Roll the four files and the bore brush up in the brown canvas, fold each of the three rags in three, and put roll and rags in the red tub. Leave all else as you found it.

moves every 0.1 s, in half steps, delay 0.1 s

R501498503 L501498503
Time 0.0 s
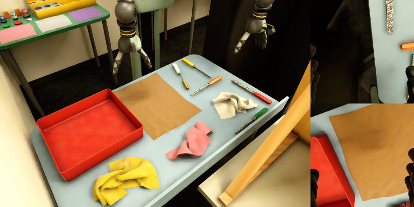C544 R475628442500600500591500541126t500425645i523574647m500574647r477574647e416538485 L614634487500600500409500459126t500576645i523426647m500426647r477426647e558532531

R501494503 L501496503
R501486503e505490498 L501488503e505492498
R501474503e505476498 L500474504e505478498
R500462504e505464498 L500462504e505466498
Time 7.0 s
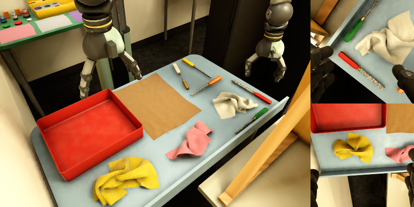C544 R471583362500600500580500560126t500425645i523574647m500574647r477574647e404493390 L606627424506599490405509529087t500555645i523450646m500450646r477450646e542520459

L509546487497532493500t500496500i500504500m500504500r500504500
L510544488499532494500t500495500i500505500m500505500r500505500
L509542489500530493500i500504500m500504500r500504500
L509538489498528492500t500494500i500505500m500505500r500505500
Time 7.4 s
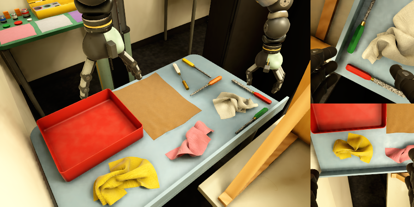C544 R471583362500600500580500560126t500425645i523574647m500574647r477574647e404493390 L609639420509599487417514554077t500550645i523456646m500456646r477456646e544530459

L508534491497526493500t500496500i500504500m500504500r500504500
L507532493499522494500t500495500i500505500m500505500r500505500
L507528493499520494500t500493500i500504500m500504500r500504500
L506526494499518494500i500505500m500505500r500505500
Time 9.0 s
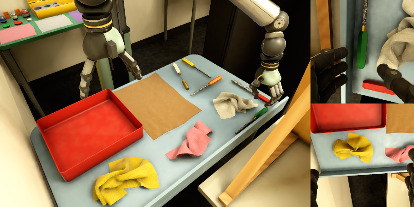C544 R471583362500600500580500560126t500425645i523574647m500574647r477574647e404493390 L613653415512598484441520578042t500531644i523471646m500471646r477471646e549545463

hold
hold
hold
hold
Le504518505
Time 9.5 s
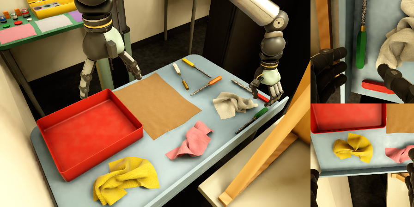C544 R471583362500600500580500560126t500425645i523574647m500574647r477574647e404493390 L612653415512598484441520578045t500532645i523470646m500470646r477470646e548544462

Le496530507
L498500503e497536508
Le501534510
Le501532510
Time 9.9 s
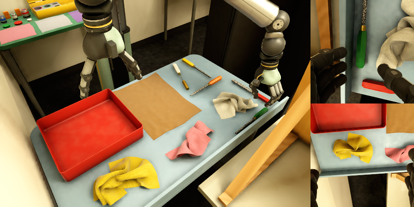C544 R471583362500600500580500560126t500425645i523574647m500574647r477574647e404493390 L612653415512598484441520578045t500532645i523470646m500470646r477470646e546549462

Le499532512
Le501532513
Le501530513
Le502526511
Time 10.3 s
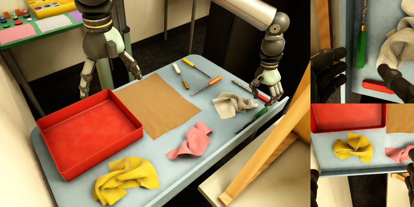C544 R471583362500600500580500560126t500425645i523574647m500574647r477574647e404493390 L612653415512598484441520578045t500532645i523470646m500470646r477470646e545555463

Le504526512
L499498504e501528513
Le503528514
Le503526514
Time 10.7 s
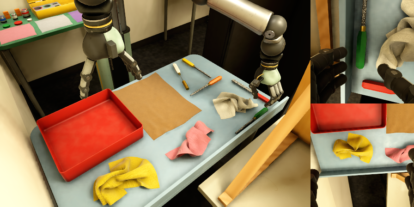C544 R471583362500600500580500560126t500425645i523574647m500574647r477574647e404493390 L612653415512598484441520578045t500532645i523470646m500470646r477470646e543561465

Le501524513
Le503526514
Le499528516
Le499528516
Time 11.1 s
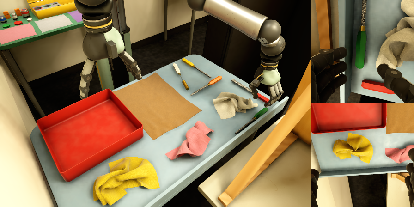C544 R471583362500600500580500560126t500425645i523574647m500574647r477574647e404493390 L612653415512598484441520578045t500532645i523470646m500470646r477470646e542568467

Le499528516
Le502528518
Le501528520
Le502532523
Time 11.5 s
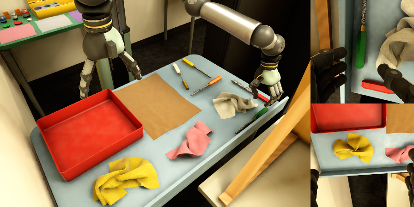C544 R471583362500600500580500560126t500425645i523574647m500574647r477574647e404493390 L612653415512598484441520578045t500532645i523470646m500470646r477470646e541575471

Le502532526
L501500506e504532527
Le504530527
Le504528527
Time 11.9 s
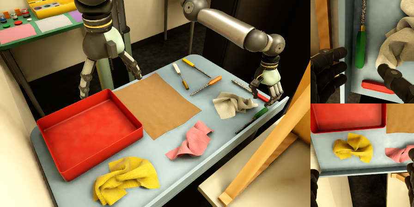C544 R471583362500600500580500560126t500425645i523574647m500574647r477574647e404493390 L612653415512598484441520578045t500532645i523470646m500470646r477470646e541582476

hold
hold
hold
L498498503t500501500i500499500m500499500r500499500
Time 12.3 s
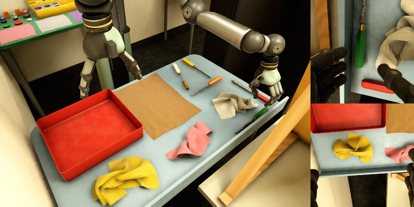C544 R471583362500600500580500560126t500425645i523574647m500574647r477574647e404493390 L612653415512598484441520578045t500532645i523470646m500470646r477470646e541586480

Lt500502500i500498500m500498500r500498500
L497500505t500506500i500494500m500494500r500494500
L494500506502500501500t500502500i500498500m500498500r500498500
L494500506t500504500i500496500m500496500r500496500
L496500507502500501500t500502500i500498500m500498500r500498500
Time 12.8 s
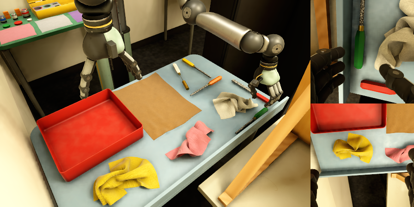C544 R471583362500600500580500560126t500425645i523574647m500574647r477574647e404493390 L612654416512598484441520578051t500535645i523466646m500466646r477466646e541587480

L494504508503500502500t500505500i500495500m500495500r500495500
L494504508t500502500i500499500m500499500r500499500
L493502507502500504500t500505500i500496500m500496500r500496500
L492502509t500502500i500499500m500499500r500499500
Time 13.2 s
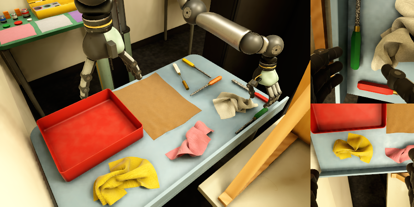C544 R471583362500600500580500560126t500425645i523574647m500574647r477574647e404493390 L611654417511598486441518579057t500538645i523463646m500463646r477463646e541587480

L492502509503500502500t500505500i500495500m500495500r500495500
L491506511503500502500t500502500i500498500m500498500r500498500
L491504511503500502500t500504500i500495500m500495500r500495500
L491504511505500503500t500502500i500499500m500499500r500499500
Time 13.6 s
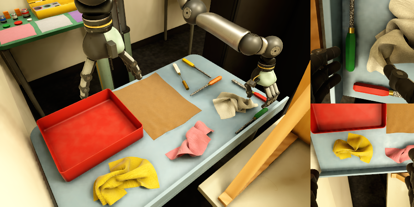C544 R471583362500600500580500560126t500425645i523574647m500574647r477574647e404493390 L609656418509599488441515579064t500542645i523460646m500460646r477460646e541587480

L491504511505500503500t500505500i500496500m500496500r500496500
L491504511503500502500t500502500i500499500m500499500r500499500
L491506511503500502500t500504500i500496500m500496500r500496500
L492504509503500502500t500501500i500499500m500499500r500499500
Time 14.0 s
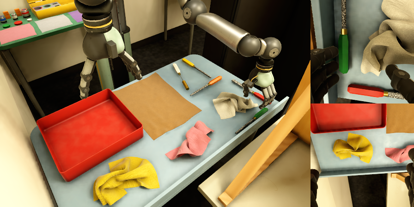C544 R471583362500600500580500560126t500425645i523574647m500574647r477574647e404493390 L607657419507599491441511580069t500544645i523457646m500457646r477457646e541587481

L492504509502500504500t500504500i500496500m500496500r500496500
L492504509502500504500t500501500i500499500m500499500r500499500
L492504509503500502500t500505500i500496500m500496500r500496500
L492502509503500502500t500501500i500499500m500499500r500499500
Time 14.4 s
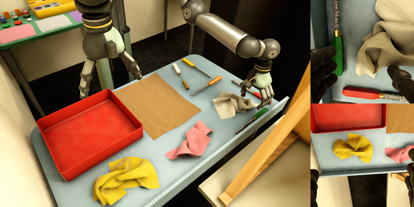C544 R471583362500600500580500560126t500425645i523574647m500574647r477574647e404493390 L605659421504600494440508580075t500547645i523454646m500454646r477454646e541587481

L494502508503500502500t500504500i500496500m500496500r500496500
L494502508t500501500i500499500m500499500r500499500
L494500506502500501500t500504500i500496500m500496500r500496500
L494500506t500501500i500499500m500499500r500499500
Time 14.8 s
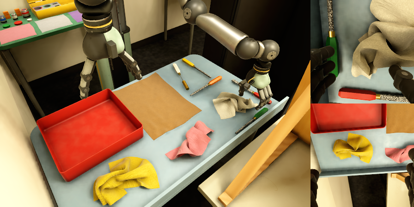C544 R471583362500600500580500560126t500425645i523574647m500574647r477574647e404493390 L604660422503600496440505580080t500550645i523452646m500452646r477452646e542587481

Lt500504500i500496500m500496500r500496500
L498500506t500507500i500494500m500494500r500494500
Lt500510500i500490500m500490500r500490500
Lt500512500i500489500m500489500r500489500
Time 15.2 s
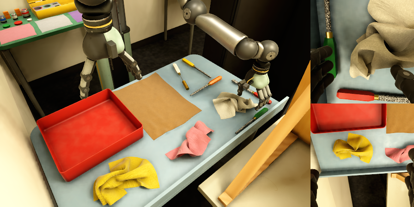C544 R471583362500600500580500560126t500425645i523574647m500574647r477574647e404493390 L603660422503600497440504580088t500553645i523448647m500448647r477448647e541587481

Lt500512500i500489500m500489500r500489500
Lt500511500i500489500m500489500r500489500
Lt500511500i500489500m500489500r500489500
Lt500506501i500492500m500492500r500492500
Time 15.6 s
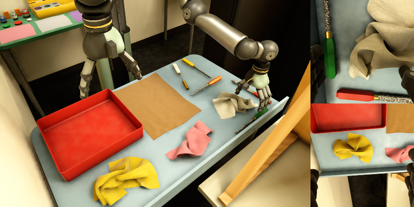C544 R471583362500600500580500560126t500425645i523574647m500574647r477574647e404493390 L603660422503600497440504580111t500565645i523436647m500436647r477436647e541587481

Lt500505500
Lt500503500
hold
L499504502
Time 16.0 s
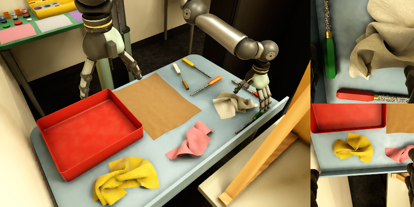C544 R471583362500600500580500560126t500425645i523574647m500574647r477574647e404493390 L603660422503600497440504580126t500573645i523426647m500426647r477426647e541587481

L500512500
L503518499
L503520499
L500516500
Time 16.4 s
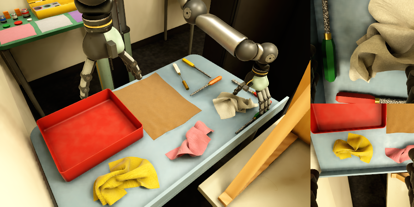C544 R471583362500600500580500560126t500425645i523574647m500574647r477574647e404493390 L603663422502600497440504580126t500575645i523426647m500426647r477426647e542586480

L498512503
L499510504500500500500
L499508504
L501506503
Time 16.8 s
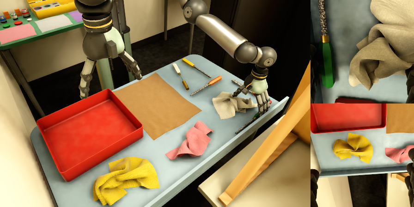C544 R471583362500600500580500560126t500425645i523574647m500574647r477574647e404493390 L603666422502600497440504580126t500575645i523426647m500426647r477426647e542586480

L499506504
L499504504
L498502506
L497502505
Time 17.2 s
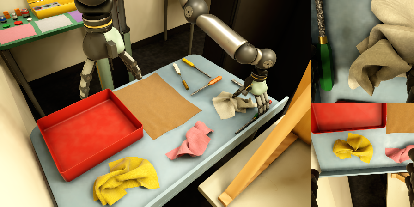C544 R471583362500600500580500560126t500425645i523574647m500574647r477574647e404493390 L604668422502600497440504580126t500575645i523426647m500426647r477426647e542585480

L496504507
L494504508
L496502509
L494500508
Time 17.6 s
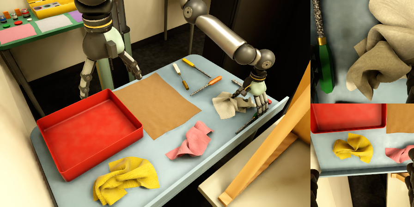C544 R471583362500600500580500560126t500425645i523574647m500574647r477574647e404493390 L603669422502600497440504580126t500575645i523426647m500426647r477426647e541586480

L493500510
L492500512
L494500513
L492500512
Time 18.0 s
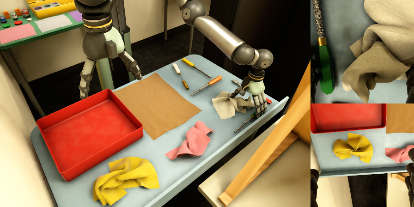C544 R471583362500600500580500560126t500425645i523574647m500574647r477574647e404493390 L602669424502600497440504580126t500575645i523426647m500426647r477426647e540588481

L492498512
L491498513t500501499
L491500513
L492498512
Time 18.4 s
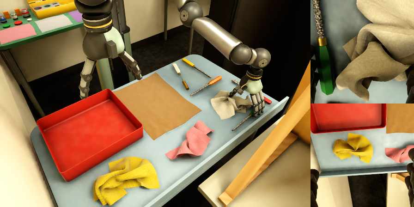C544 R471583362500600500580500560126t500425645i523574647m500574647r477574647e404493390 L600670426502600497440504580126t500575645i523426647m500426647r477426647e538591483

L494498513
L495498511
L497498508
Lt500499501
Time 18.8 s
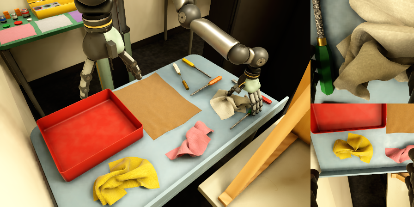C544 R471583362500600500580500560126t500425645i523574647m500574647r477574647e404493390 L599670428502600497440504580126t500576644i523426647m500426647r477426647e537593485

L499498504
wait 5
L501500503
hold
L501498503t500500499
hold
hold
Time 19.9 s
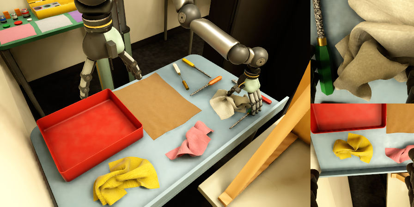C544 R471583362500600500580500560126t500425645i523574647m500574647r477574647e404493390 L599670428502600497440504580126t500576645i523426647m500426647r477426647e537593485

hold
L501492503
L501484503
L501474503t500500501
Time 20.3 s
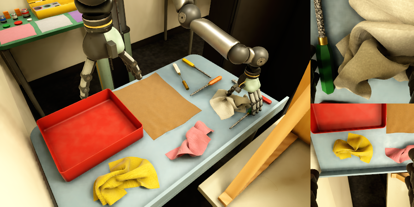C544 R471583362500600500580500560126t500425645i523574647m500574647r477574647e404493390 L599669428502600497440504580126t500576644i523426647m500426647r477426647e537593485

L499468502
L502464501
L503466499
L503472499
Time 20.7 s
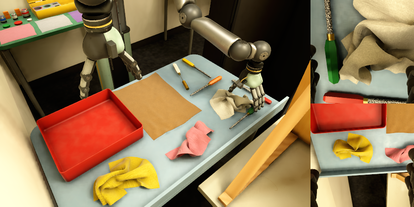C544 R471583362500600500580500560126t500425645i523574647m500574647r477574647e404493390 L599663427502600497440504580126t500576645i523426647m500426647r477426647e538593486

L503480499t500498500i500502500m500502500r500502500
L503488499t500497501m500502501
Lt500488504i500506502m500506502r500506502
L503498499t500499500i500502500m500502500r500502500
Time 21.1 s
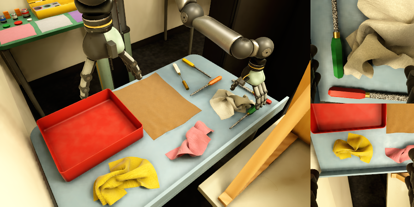C544 R471583362500600500580500560126t500425645i523574647m500574647r477574647e404493390 L600659427502600497440504580126t500574645i523428647m500427647r477428647e540592486

L504498498t500498498i500504499m500505499r500504499
L503498495t500501498i500502499m500502499r500502499
L503498495t500498498i500504499m500503499r500504499
L505498496t500496500i500504500m500504500r500504500
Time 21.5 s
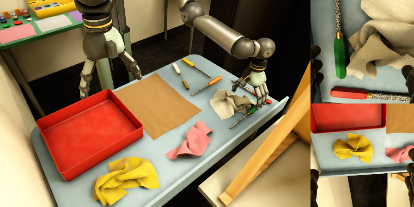C544 R471583362500600500580500560126t500425645i523574647m500574647r477574647e404493390 L601659425502600497440504580119t500570646i523433647m500433647r477433647e540591484

L505498496498498499500t500495500i500506500m500505500r500506500
L503498495t500493500i500505500m500504500r500505500
L504498493t500491500i500506500m500505500r500506500
L506498494t500491500i500505500r500505500
